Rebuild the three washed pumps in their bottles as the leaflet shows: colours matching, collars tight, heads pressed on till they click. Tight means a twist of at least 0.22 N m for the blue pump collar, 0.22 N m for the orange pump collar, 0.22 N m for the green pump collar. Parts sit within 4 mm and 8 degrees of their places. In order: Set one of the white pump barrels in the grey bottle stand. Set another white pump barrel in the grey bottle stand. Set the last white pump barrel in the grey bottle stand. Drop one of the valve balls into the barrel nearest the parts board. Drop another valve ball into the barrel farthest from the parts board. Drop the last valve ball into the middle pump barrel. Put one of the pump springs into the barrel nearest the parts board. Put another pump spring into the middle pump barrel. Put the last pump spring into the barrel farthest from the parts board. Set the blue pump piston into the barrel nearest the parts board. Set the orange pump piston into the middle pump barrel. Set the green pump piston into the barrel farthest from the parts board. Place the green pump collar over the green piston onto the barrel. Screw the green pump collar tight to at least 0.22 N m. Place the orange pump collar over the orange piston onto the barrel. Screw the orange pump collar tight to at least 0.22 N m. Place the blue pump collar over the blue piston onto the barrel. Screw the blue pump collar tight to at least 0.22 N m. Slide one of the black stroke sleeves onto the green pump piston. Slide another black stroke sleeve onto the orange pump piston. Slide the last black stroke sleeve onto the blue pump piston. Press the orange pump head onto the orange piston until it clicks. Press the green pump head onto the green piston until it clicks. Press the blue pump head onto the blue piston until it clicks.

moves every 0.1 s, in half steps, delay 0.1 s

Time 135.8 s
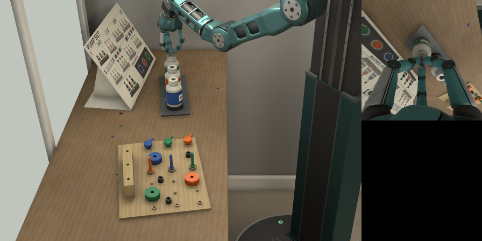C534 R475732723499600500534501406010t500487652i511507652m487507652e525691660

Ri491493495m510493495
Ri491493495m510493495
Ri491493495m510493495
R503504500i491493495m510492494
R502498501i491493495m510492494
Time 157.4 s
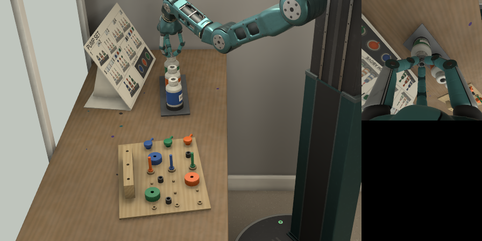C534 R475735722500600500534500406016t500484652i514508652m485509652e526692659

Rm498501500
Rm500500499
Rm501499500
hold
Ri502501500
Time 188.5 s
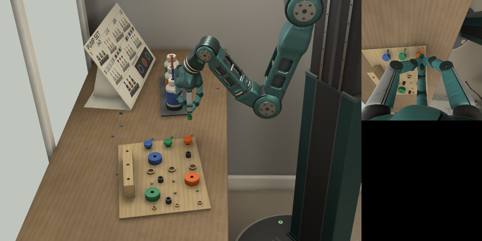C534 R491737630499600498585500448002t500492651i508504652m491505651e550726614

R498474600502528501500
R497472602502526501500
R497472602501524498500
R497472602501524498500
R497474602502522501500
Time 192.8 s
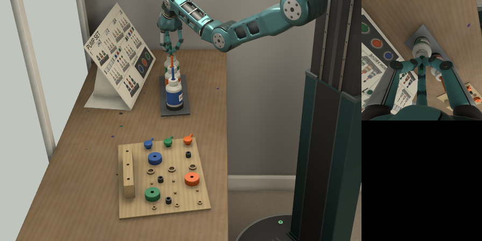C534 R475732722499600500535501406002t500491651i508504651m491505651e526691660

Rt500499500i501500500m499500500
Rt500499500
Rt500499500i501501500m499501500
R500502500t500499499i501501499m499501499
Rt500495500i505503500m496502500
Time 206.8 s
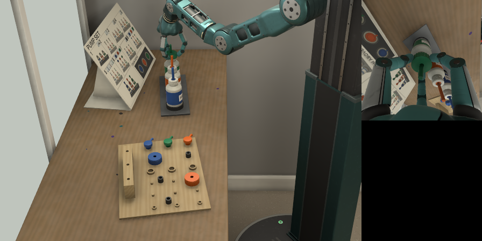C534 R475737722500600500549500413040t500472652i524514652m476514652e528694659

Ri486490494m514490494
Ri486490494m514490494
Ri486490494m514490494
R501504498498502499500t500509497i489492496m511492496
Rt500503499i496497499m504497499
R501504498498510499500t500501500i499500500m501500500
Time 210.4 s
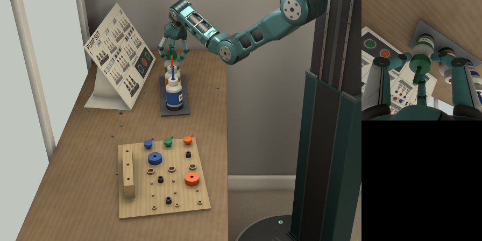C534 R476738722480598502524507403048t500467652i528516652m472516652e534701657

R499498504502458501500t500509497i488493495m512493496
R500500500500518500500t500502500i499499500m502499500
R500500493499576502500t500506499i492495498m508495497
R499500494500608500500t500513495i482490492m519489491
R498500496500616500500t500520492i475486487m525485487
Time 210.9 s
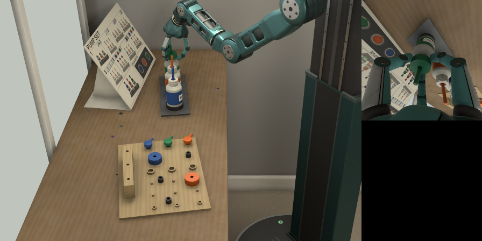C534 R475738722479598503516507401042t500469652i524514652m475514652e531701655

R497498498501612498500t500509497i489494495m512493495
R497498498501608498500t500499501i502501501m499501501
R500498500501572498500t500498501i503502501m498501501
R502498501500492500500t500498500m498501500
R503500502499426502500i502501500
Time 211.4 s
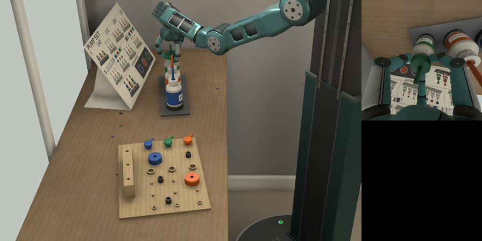C534 R475738721489598517439507421044t500468652i525514652m474515653e522692655

R505500504499398502500
R505498504502388501500
R502500504502386501500t500501500
R499500504502392501500i499500501m501499501
R499498504500430503500t500505499i493496498m507496498
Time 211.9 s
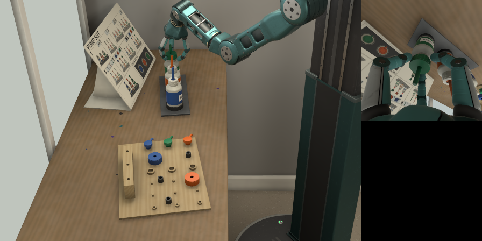C534 R476738722480598502521507403047t500467652i526515652m473516652e533702656

R499498502500480503500t500518494i478487490m522487490
R501500496500542500500t500528487i466480478m534480478
R499500494500592500500t500524490i470483482m531482482
R498500493500614500500t500519493i477487488m525486487
R496498495500618500500t500512495i484491493m517490492
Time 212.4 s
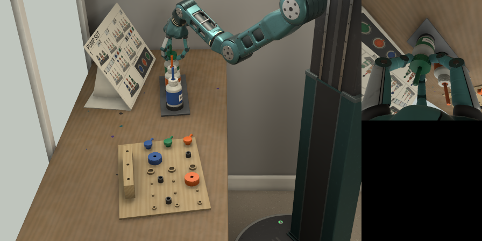C534 R475739722480598503519507402039t500471651i523513651m476514651e533702655

R497498498500610500500t500504499i494497498m506496498
R497498498500602500500t500499500i500500499m499500500
R500498500501548498500t500499500i501500500
R502498501501466498500t500499500i501500500m499501500
R503498502500414500500
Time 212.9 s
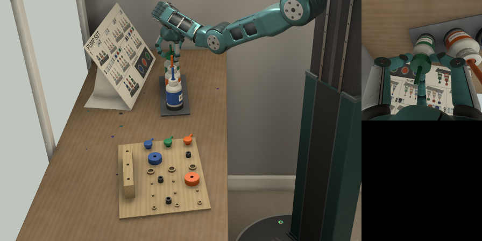C534 R475739722488598517442507419044t500469652i525514652m474515652e522694654

R506500502500394500500
R505500504500388500500t500500499
R502502504500384500500
R499500504500402503500t500501500i498499500m502499500
R500500503500444503500t500512497i485491494m516491494
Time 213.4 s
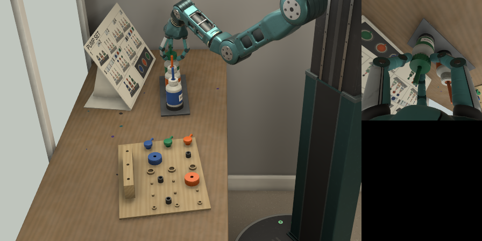C534 R475739722480598499537507407045t500468651i525514652m473515652e535701658

R500500500500498500500t500523491i471483484m529483484
R501500496498560499500t500528487i465480477m535480477
R499500494500602500500t500523490i471483482m530483482
R498500493500614500500t500518493i477487488m524486487
R496498495500614500500t500510497i486492494m515491494
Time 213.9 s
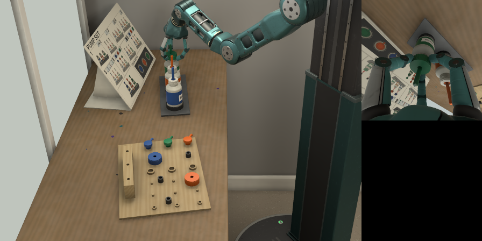C534 R475739722481598506501507400039t500471651i522513651m476514652e529700654

R497500498500608500500t500502499i497498499m503498499
R498498499501592498500t500499500i501500500m499500500
R500498500501524498500t500499500
R502500501500446500500t500499500i501500500m499500500
R504500501500404500500
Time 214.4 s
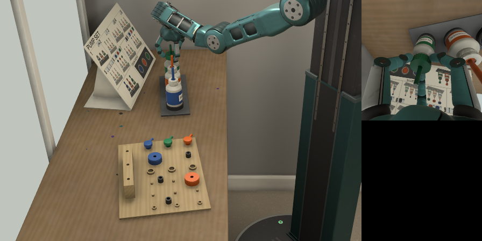C534 R475739722489598517440507421043t500469651i525514652m474515652e521691655

R505500504500390500500
R502500504500386500500
R502500504500386500500t500498500i501500500
R500500503502414501500t500504499i493496498m507496498
R499500502500458503500t500515495i480489491m520488491
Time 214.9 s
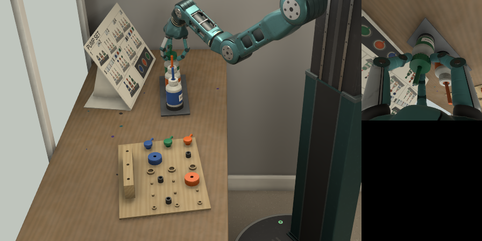C534 R476739722480598498542507409045t500467651i525515652m473515652e535701658

R500500500t500525489i469482481m532482481
R500500500500498500500t500526489i467481479m533481479
Rt500522491i471483483m528484483
Rt500519492i474485486m525486486
Rt500516494i477487489m522488489
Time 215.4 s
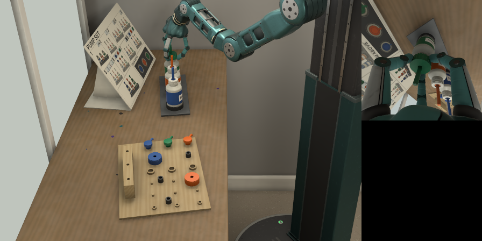C534 R475739722480598496551507415039t500471651i523514651m476514651e535701659

R501500498500532500500t500514495i480488490m520489490
R501500496500578500500i481489491m519489491
R501500496500606500500t500513495m518490491
R500500497500616500500t500512496i483490493m516491493
R500500497500614500500t500506498i492495497m508495497
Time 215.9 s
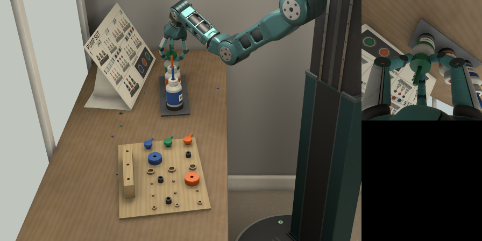C534 R475739722482598510483506402040t500470651i524514651m476514652e528700654

R498500499500604500500t500499500i500500501m501500500
R500498500501574498500i501500500m499500500
R502498501501498498500t500498500i501501500
R503500502500430500500t500499500m500500499
R505500504499398502500
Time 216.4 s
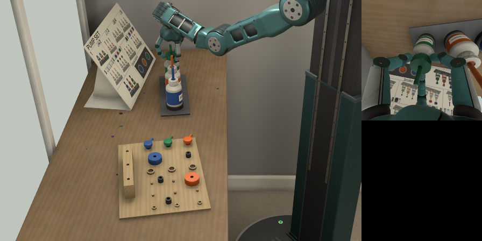C534 R475739722486598514457507410045t500468651i526515652m474515652e524696654

R504498505500388503500
R502498504502384501500t500501500
R499498504502390501500t500500501i500500501m499501501
R498498506500426503500t500502500i496498499m504498499
R498496503500474503500t500515495i480488491m520488491
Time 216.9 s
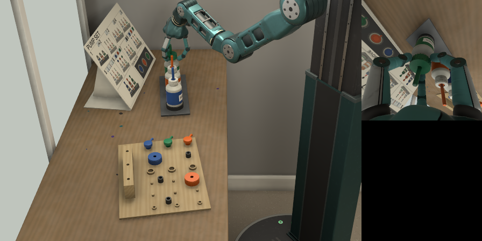C534 R475739722481598497545507411046t500468652i526515652m473516652e534701657

R500498497500536503500t500527488i466480479m534480480
R499498494499588502500i467481479m533481480
R498498496500612500500t500520491i472484484m527484484
R498498496500616500500t500515494i480488490m520488490
R497496498502610501500t500506498i492495497m508495497
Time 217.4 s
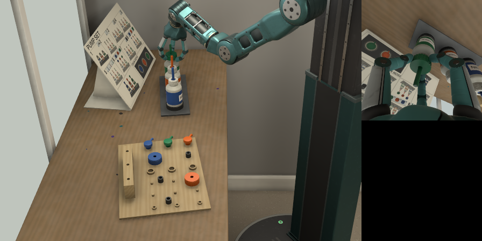C534 R475739722482598508488506401039t500471651i523513651m476514651e530701655

R497496498501604498500t500499500i500500501m500500501
R500496500501554498500t500499500i501500500m499500500
R500498503500476500500t500498500i501500500m499501500
R503500502500422500500i500500499m500500499
R506500502500398500500
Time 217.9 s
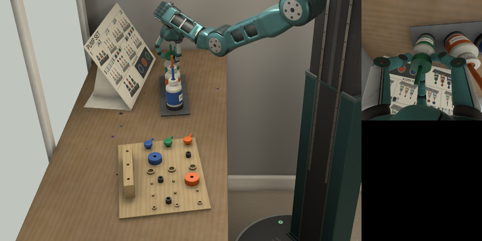C534 R475739722485598513461507408045t500468651i526515652m474515652e525696654

R505500504500388500500i499499499
R502500504500384503500t500501500
R499500504500394503500t500501501i500500501m499501501
R499500504500436503500t500505499i493496498m508496498
R499498502500488503500t500517494i477487489m523487489
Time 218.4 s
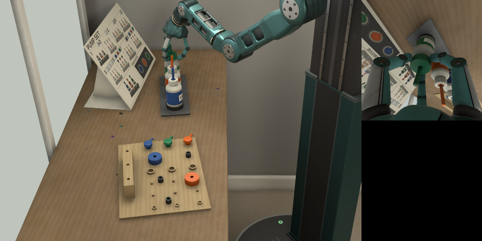C534 R475739722480598497549507413044t500469652i525515652m473515652e535701659

R501500496500548500500t500527487i465480477m536479477
R499500494500594500500t500522490i470482481m531482481
R496500495500614500500t500518492i475486486m526485485
R496498495500616500500t500512496i484491493m517490492
R497498498500608500500t500504499i495497498m505497498
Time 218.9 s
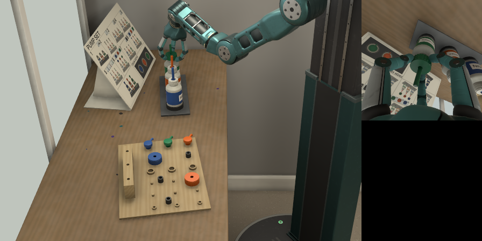C534 R475739722482598510483507402039t500471651i523513651m475514651e530701654

R496498499500600500500t500499500i501500500m499500500
R498498499501542498500t500499500
R502498501501462498500t500499500i500500499m499500500
R503500502500414500500i499500500
R505500504500396500500
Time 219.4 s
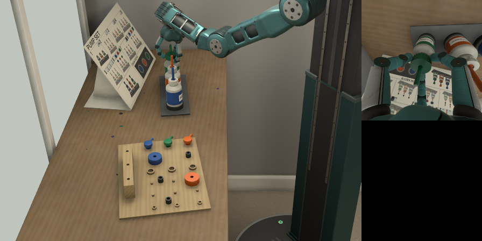C534 R475739722484598513465507406044t500469651i526515651m474515652e526697654

R503500502500388500500
R502502504500386500500
R501502506502402501500i498499500m502499500
R500500503500444503500t500512496i484491493m517490493
R501498498499500502500t500522491i471483484m529483484
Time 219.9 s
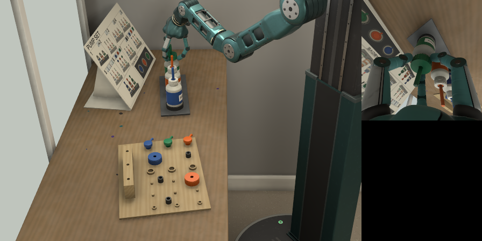C534 R475739722480598497550507414042t500471651i525514652m474515652e535701659

R501500496498560499500t500524489i468482480m533481480
R499500494500600500500t500520491i473484484m529483483
R498498493500616500500t500517494i477487488m525486487
R496498495500614500500t500510497i486492494m515491494
R497498498501606498500t500502499i497498499m503498499
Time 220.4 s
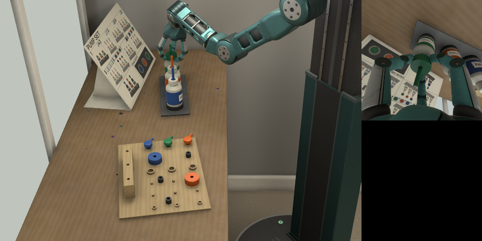C534 R475739722482598510479506402039t500472651i523513651m475514652e529700654

R497498498501592498500t500499500i501500500m499500500
R498498499501526498500t500499500
R502498501500450500500t500499500i500500499m499500500
R503500502499408502500
R503500502500394500500
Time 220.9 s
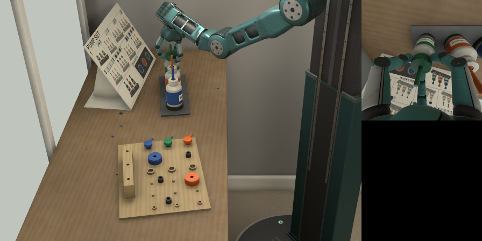C534 R475739722483598512469506405045t500469651i526515651m474515652e526698654

R503500502500388500500t500501499i499499500
R502502504500386500500
R499502504502410501500t500498501i501501501m501500500
R499500502502452501500t500510498i486492495m516490494
R501500498500510500500t500523491i470483484m532482482
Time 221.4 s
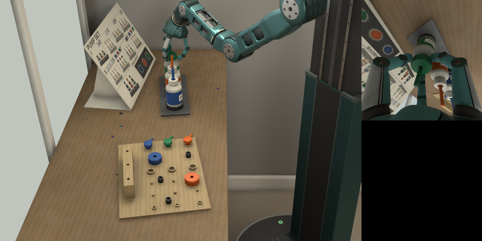C534 R475739722480598497550507414043t500470651i526515652m475515652e535701659

R501500496500570500500t500531484i461478473m540477471
R499500494500606500500t500525488i467481479m534480478
R499500494500616500500t500519492i473485485m528484484
R499498494500614500500t500510496i486492494m515492493
R498498496500606500500t500501500i499500500m501500500
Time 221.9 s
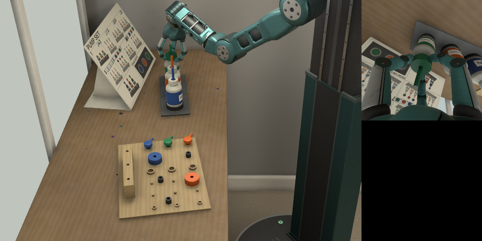C534 R475739722483598511475507403039t500472651i524514651m476514652e529700654

R500498497501582498500t500499500i501500500m499500500
R501498498501510498500t500499500i501500500m499501500
R502500501500438500500t500499500
R504500501499402502500
R505498504500392500500
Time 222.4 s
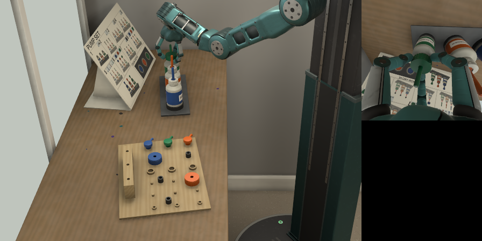C534 R475739722483598511473506404045t500469651i526515652m474515652e527698654

R502500504500386500500t500501499
R500502503500386500500t500497501i501501501m499500500
R500500503500418503500t500504499i493496498m508495497
R500498503500462503500t500517495i479488491m522487490
Rt500528488i466481480m534480479
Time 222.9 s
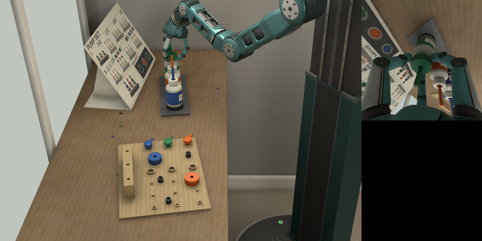C534 R475739722480598496551507414041t500471651i525515651m476514652e535701659

Rt500526488i467481479m533481478
Rt500521491i472484484m528484484
Rt500517493i477487488m523487488
Rt500513495i482490492m518490491
R501498498500534500500t500510496i485491493m515491493
R502500497500582500500t500509497i486492495m514492494
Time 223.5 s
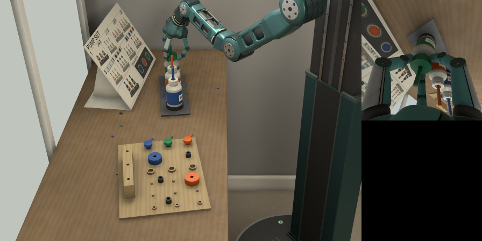C534 R475739722480598498542507410040t500471651i525514651m476514651e535701658

R501500496500610500500i487492495
R500500497500616500500t500509497i488493495m513493495
R500500497500610500500t500504499i494497498m506497498
R500498497501602498500t500500499i499500500m500500499
R500498500501570498500t500499500i501500500m499500500
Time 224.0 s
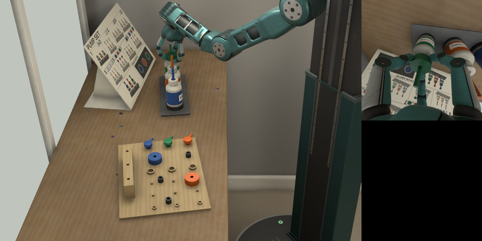C534 R475739722487598516445507417042t500470652i525514652m475514652e522693655

R502498501500494500500t500498500i501501500m499500500
R503498502500430500500t500499500
R505500504500398500500
R505500504500388500500
R502500504500386503500t500501500
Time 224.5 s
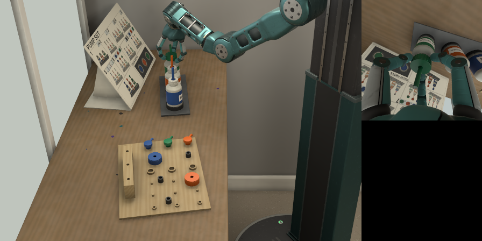C534 R475739722482598507498506400045t500468651i526515652m473515652e530700655

R501498506500390503500t500500501i500500501m499500500
R499498504500426503500t500502500i496498499m505497498
R498496503500474503500t500514495i481489492m520488491
R500500497499536502500t500524489i469482482m533481481
R501498496500588500500
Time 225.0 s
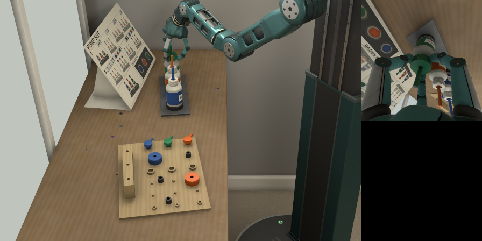C534 R475740722480598498539506408040t500471651i524514651m475514652e534701658

R498498496502612501500t500518492i475486486m527485485
R498498496502616501500t500514495i481489491m520488490
R498496499502610501500t500505498i492496497m508495497
R497496500501602498500t500499500i500500501m500500501
Rt500499500i501500500m499500500
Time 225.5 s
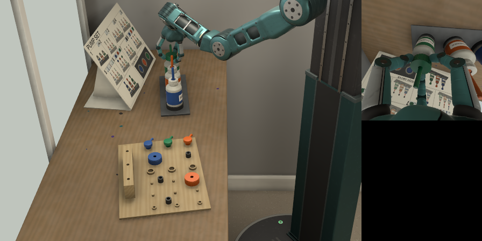C534 R475740722488598517442507419042t500470651i525514652m475515652e521692655

R500498503500476500500t500498500m499501500
R503500502499420502500t500499500
R506500502500398500500
R503500502500388500500
R502500504500386500500t500501500
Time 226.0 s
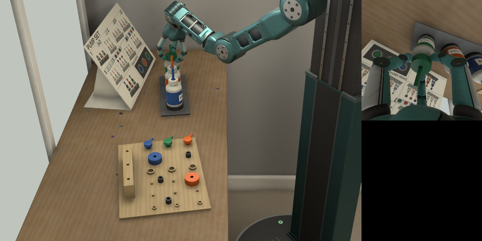C534 R475739722482598508491507401045t500469651i526515652m473516652e528699654

R501500506500396503500t500500501i500500501m501499500
R499500504500434503500t500504499i493496498m508495497
R500500500500486503500t500516494i479488490m523487489
R501500496499548502500t500526488i467481479m535480478
R499500494499594502500t500522490i471483482m532482481
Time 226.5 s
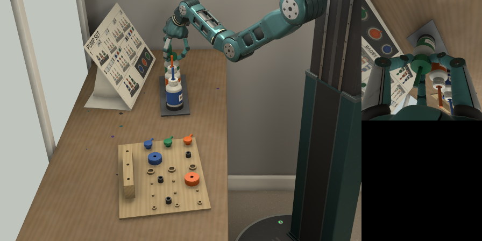C534 R475740722480598499535507407040t500472651i523513651m475515652e534702657

R496498495500614500500t500519492i475486486m528484485
R496498495500616500500t500512495i483490492m519489491
R497498498502608501500t500504499i495497498m506497498
R496498499501600498500t500499500i501500500m499500500
R497498500501540498500t500499500
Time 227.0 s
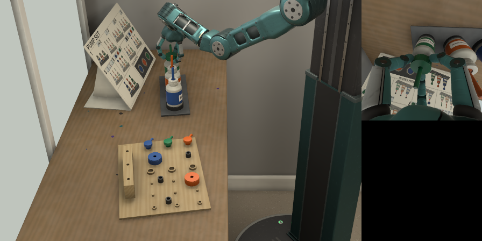C534 R475740722489598517439507421042t500471651i525514651m474515652e521691655

R500498503500462500500t500499500i500500499m499500500
R503500502497414500500i499499500
R505500504500396500500
R503500502500388500500i498499500
R502502504500384500500
